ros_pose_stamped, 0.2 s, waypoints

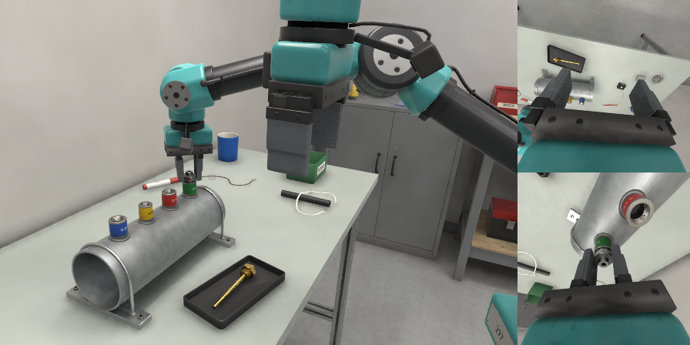R 796 -244 997, -1 0 -100, 86 51 -1, 26. L 519 108 1188, 0 0 -100, 23 97 0, 94. Camera 488 500 1305, 19 -92 -35, -98 -22 4
right_pose: {position: {x: 0.7963, y: -0.2440, z: 0.9965}, orientation: {x: -0.493, y: -0.870, z: 0.003, w: 0.002}}
right_gripper: {position: 0.0264}
left_pose: {position: {x: 0.5191, y: 0.1080, z: 1.1883}, orientation: {x: 0.118, y: 0.993, z: -0.001, w: 0.000}}
left_gripper: {position: 0.0940}

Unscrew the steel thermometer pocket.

right_pose: {position: {x: 0.7963, y: -0.2440, z: 0.9962}, orientation: {x: -0.289, y: -0.957, z: -0.001, w: 0.003}}
right_gripper: {position: 0.0204}
